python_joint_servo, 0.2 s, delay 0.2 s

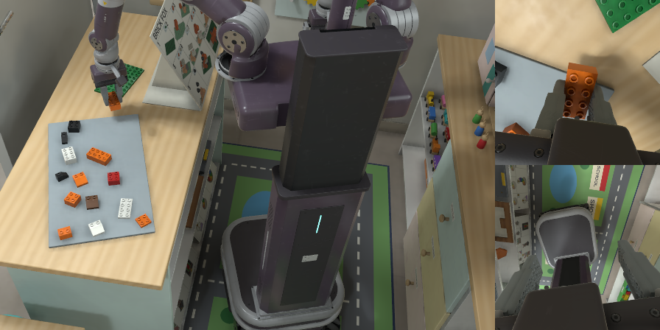R joints -14 22 32 119 0 7 15, 329 -119 958, 0 0 -100, 0 -100 0, 94. L joints 57 52 28 83 -2 18 -42, 276 530 854, -1 0 -100, 23 -97 -1, 30. Torso joints 808. Base. Camera -1070 445 2065, 64 -17 -75, -18 -98 6
right.servo_j([-0.250, 0.390, 0.553, 2.076, -0.007, 0.122, 0.257])
right.gripper.move(0.094)
left.servo_j([1.002, 0.910, 0.481, 1.444, -0.038, 0.308, -0.734])
left.gripper.move(0.030)
torso.move(0.808)
base.move(0.000, 0.000, 0.000)

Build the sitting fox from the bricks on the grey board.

right.servo_j([-0.250, 0.390, 0.554, 2.077, -0.005, 0.122, 0.255])
left.servo_j([0.813, 1.043, 0.387, 1.255, 0.004, 0.453, -0.157])
left.gripper.move(0.000)
